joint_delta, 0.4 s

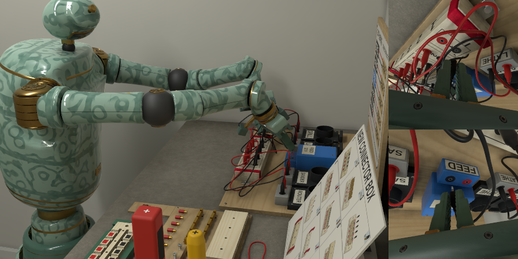R joints 102 5 -93 47 97 -63 38, 754 -26 80, 53 23 -82, -42 91 -2, 9. L joints 82 21 -51 63 107 -95 -9, 682 105 82, 21 -54 -82, 93 37 0, 10. Torso joints 241. Base. Camera 627 -1372 625, -11 93 -34, 99 10 -3

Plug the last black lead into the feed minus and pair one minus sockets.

R495502499501495506499491 L499495499495495504497490 B500500500
